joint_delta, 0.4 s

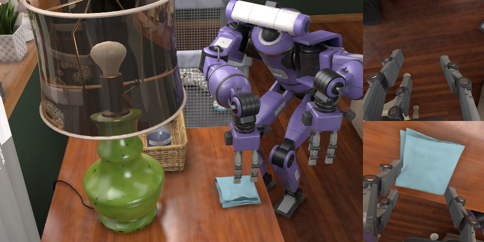R joints 143 13 -85 42 101 -91 101, 694 227 739, -1 0 -100, -66 -75 1, 80. L joints 132 112 -78 108 106 -96 -15, 552 411 815, 0 -1 -100, -66 -75 1, 58. Torso joints 144. Camera 1663 843 1652, -63 -57 -54, -66 75 -2

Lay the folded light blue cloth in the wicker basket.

R448503493516468541501500
